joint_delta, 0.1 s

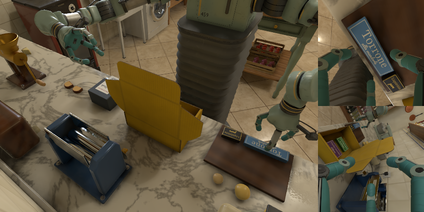R joints 63 48 -43 59 -81 114 118, 560 -267 290, -2 97 -24, 81 15 56, 65, tips 0 -41 147, 35 20 147, -35 20 147. L joints 83 71 -98 115 -126 92 21, 403 383 75, 0 0 -100, 100 6 0, 79, tips 0 47 146, 42 -24 147, -41 -24 146. Torso joints 455. Base. Camera 948 294 662, -57 -40 -72, -56 83 -3

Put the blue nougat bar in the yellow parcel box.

R500500500500500500500501i500500500m500500500 L469494495483494464505499t500501500i499500499m500500500 B500500500
